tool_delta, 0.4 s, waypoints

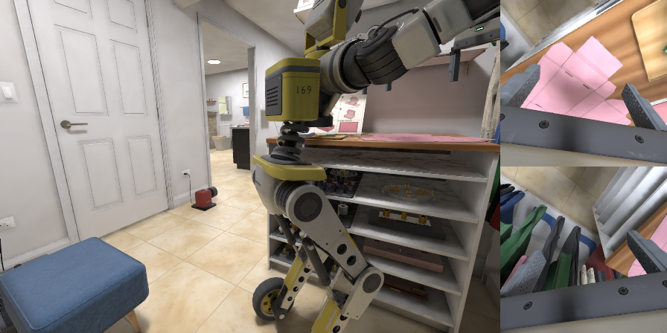R 622 -107 613, 10 99 2, -26 0 96, 110. L 530 -108 941, 10 99 3, -27 0 96, 110. Base. Camera 957, -1 22 98, 100 2 0

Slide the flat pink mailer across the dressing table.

R500500500500500500500 L500500500 B500500622
